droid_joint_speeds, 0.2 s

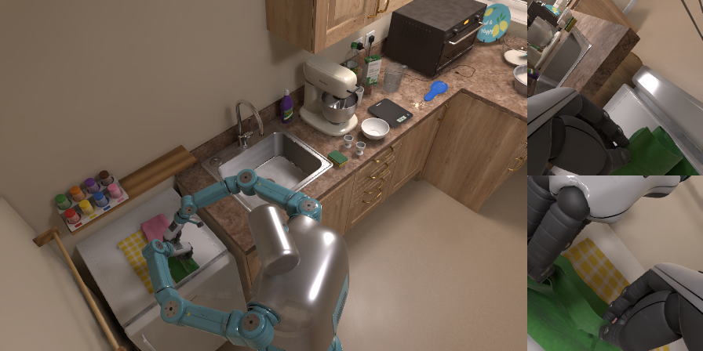R joints 96 18 -104 62 110 -36 -32, 640 -39 923, 14 1 -99, 43 90 7, 0, tips 16 42 124, 21 57 126, 4 54 125. L joints 83 11 -74 56 105 -77 -80, 548 8 925, 11 -5 -99, 44 90 0, 0, tips 16 -43 123, 22 -56 125, 4 -56 124. Torso joints 293. Base. Camera -193 579 2399, 32 -58 -75, -91 -41 -6

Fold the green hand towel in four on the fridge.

[0.05, 0.17, -0.02, 0.22, -0.06, 0.01, 0.07, 1.00, 0.000, 0.000, 0.000, 0.000, 0.000, 0.000, 0.000, 0.000, 0.000, -0.01, -0.03, 0.00, 0.10, -0.04, 0.05, 0.13, 1.00, 0.000, 0.000, 0.000, 0.000, 0.000, 0.000, 0.000, 0.000, 0.000, 0.000, 0.000, 0.000, 0.00]
